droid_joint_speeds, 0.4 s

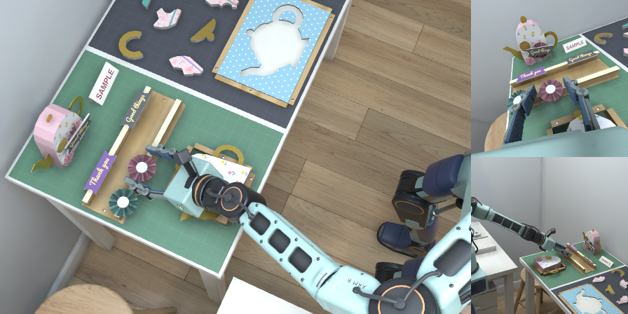R joints -67 91 -61 97 -17 -16 -79, 706 137 54, 81 -19 -55, -22 -97 0, 68. Torso joints 425. Camera 404 454 1251, 10 -31 -94, -95 -31 0

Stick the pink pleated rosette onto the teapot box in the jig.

[0.00, 0.00, 0.00, 0.00, 0.00, 0.00, 0.00, 0.59, 0.000]
